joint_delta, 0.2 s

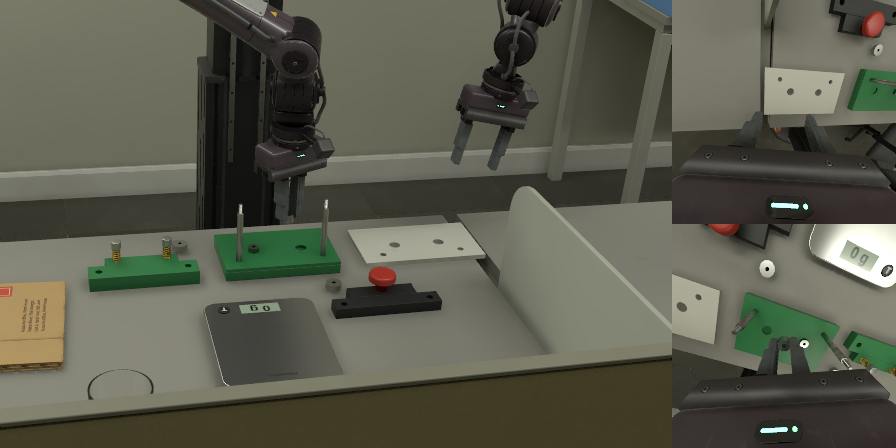R joints 73 11 -115 85 -61 -14 -41, 396 -16 104, 0 0 -100, 42 -91 0, 16. L joints 84 75 -120 110 -50 -3 -60, 358 315 162, 0 -21 -98, 0 -98 21, 60. Torso joints 870. Base. Camera 1964 -408 917, -85 26 -46, 26 96 7

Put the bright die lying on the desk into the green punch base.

R475456500467502489514484 L500499500501499499502500 B500500500
